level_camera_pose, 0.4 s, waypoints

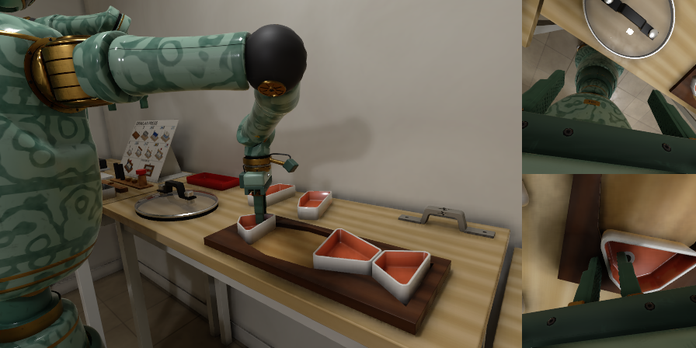R -18 272 708, 0 100 -1, -19 -1 -98, 22. L -377 -22 875, 0 100 0, 92 0 -39, 110. Base. Camera 309, -2 23 97, 100 7 0
R496568427500600499481499402022 L406495469500600500592500461110 B500500500

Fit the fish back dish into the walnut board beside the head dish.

R496567427500600499481499402022 L406494469
